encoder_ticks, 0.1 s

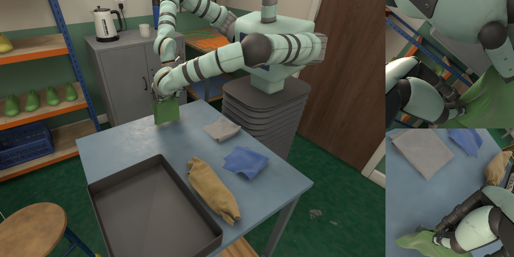R joints 130 42 -127 97 -43 41 119, 487 -56 128, 0 -26 -96, -1 96 -26, 0, tips 13 27 105, 17 40 105, 2 41 105. L joints 110 32 -111 68 -11 43 85, 567 -67 128, 0 -27 -96, 0 96 -27, 0, tips 13 -29 105, 18 -40 105, 2 -40 105. Torso joints 202. Base. Camera 854 686 576, -41 -68 -60, -85 52 -1
3524,2528,607,3153,1559,2520,3399,0,13,27,105,17,40,105,2,41,105,3300,2415,785,2824,1918,2534,3011,0,13,-29,105,18,-40,105,2,-40,105,202,0,0,2048

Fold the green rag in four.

3549,2489,582,3142,1547,2541,3423,0,16,57,92,15,22,95,5,32,100,3264,2433,824,2832,1931,2528,2974,0,16,-59,91,15,-21,95,4,-32,101,202,0,0,2048
